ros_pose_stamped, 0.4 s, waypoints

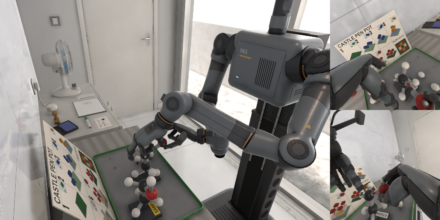R 492 -69 967, 87 -13 -47, 8 -91 41, 30, tips 17 24 123, 26 70 124, 6 72 124, -14 43 56. L 586 -24 995, -14 -19 -97, -99 12 12, 96, tips 17 13 122, 29 -103 125, 6 -107 125, -13 -40 67. Base. Camera 839 536 1481, -44 -76 -47, -87 49 2
right_pose: {position: {x: 0.4916, y: -0.0689, z: 0.9671}, orientation: {x: 0.845, y: 0.142, z: 0.491, w: 0.159}}
right_gripper: {position: 0.0299}
right_thumb: {thumb_x: 0.0169, thumb_y: 0.0244, thumb_z: 0.1234}
right_index: {index_x: 0.0256, index_y: 0.0701, index_z: 0.1244}
right_middle: {middle_x: 0.0056, middle_y: 0.0715, middle_z: 0.1241}
right_ring: {ring_x: -0.0136, ring_y: 0.0432, ring_z: 0.0560}
left_pose: {position: {x: 0.5859, y: -0.0235, z: 0.9952}, orientation: {x: 0.662, y: -0.739, z: 0.026, w: 0.117}}
left_gripper: {position: 0.0960}
left_thumb: {thumb_x: 0.0170, thumb_y: 0.0131, thumb_z: 0.1217}
left_index: {index_x: 0.0287, index_y: -0.1025, index_z: 0.1246}
left_middle: {middle_x: 0.0056, middle_y: -0.1068, middle_z: 0.1247}
left_ring: {ring_x: -0.0131, ring_y: -0.0399, ring_z: 0.0668}
base: {forward: 0.0000, left: 0.0000, turn_left: 0.000}

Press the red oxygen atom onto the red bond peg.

right_pose: {position: {x: 0.4943, y: -0.0681, z: 0.9651}, orientation: {x: 0.845, y: 0.144, z: 0.490, w: 0.158}}
right_gripper: {position: 0.0140}
right_thumb: {thumb_x: 0.0190, thumb_y: 0.0467, thumb_z: 0.1172}
right_index: {index_x: 0.0246, index_y: 0.0601, index_z: 0.1222}
right_middle: {middle_x: 0.0056, middle_y: 0.0595, middle_z: 0.1201}
right_ring: {ring_x: -0.0134, ring_y: 0.0433, ring_z: 0.0560}
left_pose: {position: {x: 0.5859, y: -0.0235, z: 0.9952}, orientation: {x: 0.723, y: -0.667, z: 0.016, w: 0.178}}
left_thumb: {thumb_x: 0.0171, thumb_y: 0.0133, thumb_z: 0.1221}
left_index: {index_x: 0.0294, index_y: -0.1065, index_z: 0.1225}
left_middle: {middle_x: 0.0056, middle_y: -0.1066, middle_z: 0.1251}
left_ring: {ring_x: -0.0132, ring_y: -0.0399, ring_z: 0.0669}
base: {forward: -0.0001, left: 0.0000, turn_left: 0.001}
